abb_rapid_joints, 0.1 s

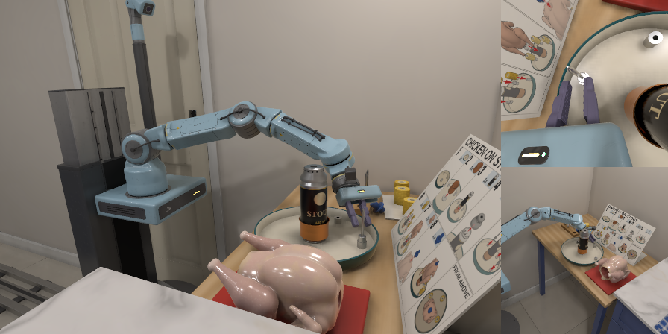R joints -16 74 -43 50 -15 47 -122, 828 -110 65, 38 -63 -68, -86 -52 0, 20. Torso joints 471. Base. Camera 899 -835 401, -42 87 -26, 91 42 -5
MoveAbsJ [-15.9,74.2,-43.2,49.9,-15.1,46.8,-122.0], vmax, fine, tool0;
g_MoveTo 20.0;
Set_torso [471.3];
Set_base [0.0,0.0,0.0];

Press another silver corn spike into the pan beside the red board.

MoveAbsJ [-19.8,73.1,-43.7,50.5,-15.6,50.5,-119.6], vmax, fine, tool0;
g_MoveTo 23.0;
Set_base [-0.1,0.0,0.0];
